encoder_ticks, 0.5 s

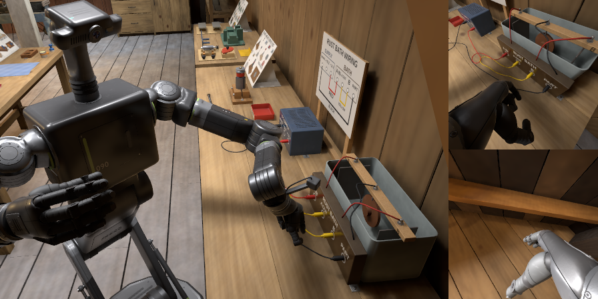R joints 51 83 -37 133 -34 -10 -160, 404 -179 522, 25 96 9, 86 -26 43, 96, tips 15 -12 123, 21 106 124, 4 106 125, -13 107 122, -28 104 102. L joints 64 35 -63 96 44 -115 171, 527 248 145, 50 -11 -86, 39 -85 34, 28, tips 16 -17 107, 16 -77 108, 6 -43 74, -10 -40 66, -21 -39 60. Torso joints 357. Base. Camera 831 -324 840, -60 58 -55, 71 70 -3
2627,2993,1624,3565,1660,1930,228,96,15,-12,123,21,106,124,4,106,125,-13,107,122,-28,104,102,2779,2452,1329,3138,2551,736,3998,28,16,-17,107,16,-77,108,6,-43,74,-10,-40,66,-21,-39,60,357,0,0,2048

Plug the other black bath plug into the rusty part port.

2623,2994,1627,3565,1656,1929,232,96,15,-12,123,21,106,124,4,106,125,-13,107,122,-28,104,102,2798,2464,1311,3184,2579,736,3989,28,16,-17,107,16,-77,108,6,-43,74,-10,-40,66,-21,-39,60,358,0,0,2048
